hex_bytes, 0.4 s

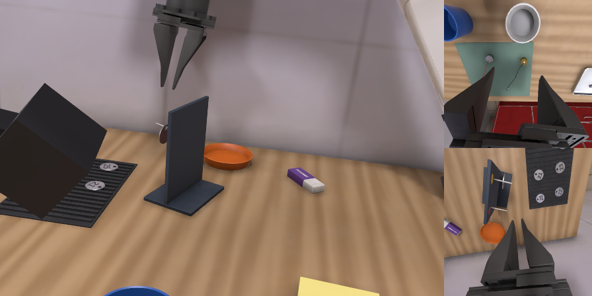R -55 157 614, -13 98 -13, -99 -12 5, 12. L -126 167 134, 2 100 3, -34 3 -94, 75. Camera 1097, 3 37 93, 100 -9 0

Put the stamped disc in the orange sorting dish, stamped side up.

88889887D85284CB36D5D800801800800800800000
